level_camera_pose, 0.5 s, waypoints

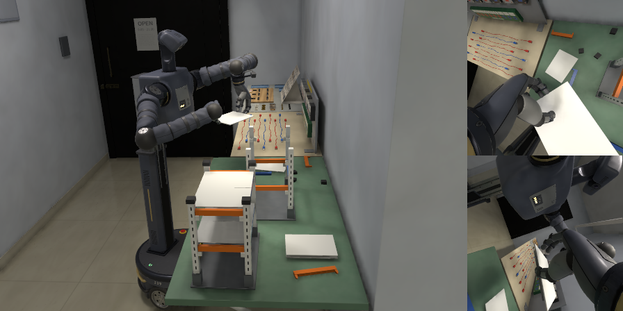R -109 562 1976, 29 68 67, -49 -50 72, 40, tips 15 19 124, 24 74 125, 7 74 125, -10 40 66, -21 39 60. L 18 561 2090, -28 89 -37, -58 -46 -67, 40, tips 15 -19 125, 24 -74 125, 6 -74 125, -10 -40 66, -22 -39 60. Base. Camera 903, -1 36 93, 100 4 0
R473640744529568567451450572040t500500500i500500500m500500500r500500500l500500500 L505640772472589463442454433040t500500500i500500500m500500500r500500500l500500500 B500500500

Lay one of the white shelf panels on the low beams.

R473640745529567568451450571038t493503500 L504640772472588462442453434025t500500499i499505499m500506499 B500500483
